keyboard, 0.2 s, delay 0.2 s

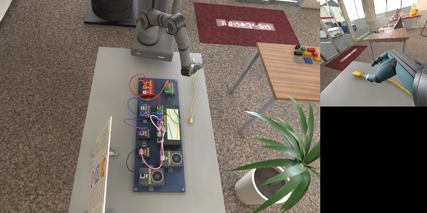R 384 1134 1068, -3 57 82, 100 0 3, 16, tips 13 19 105, 13 59 105, 5 37 62. Base. Camera 1184, 9 85 52, 99 -11 0

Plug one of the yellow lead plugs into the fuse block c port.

> a1 f13 w25
